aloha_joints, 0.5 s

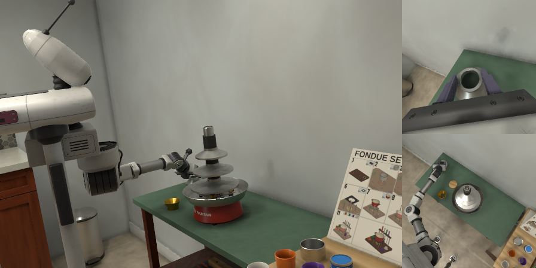R joints -87 75 87 70 140 43 -45, 756 609 54, 57 57 -59, 71 -70 0, 53. Torso joints 565. Base. Camera 124 -1309 652, 34 92 -19, 93 -36 -11
[-1.514, 1.302, 1.520, 1.225, 2.448, 0.747, -0.782, 0.49, 0.565, 0.000, 0.000, 0.000]

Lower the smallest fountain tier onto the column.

[-1.610, 1.411, 1.468, 1.542, 2.407, 0.971, -0.871, 0.36, 0.565, 0.000, 0.000, 0.000]
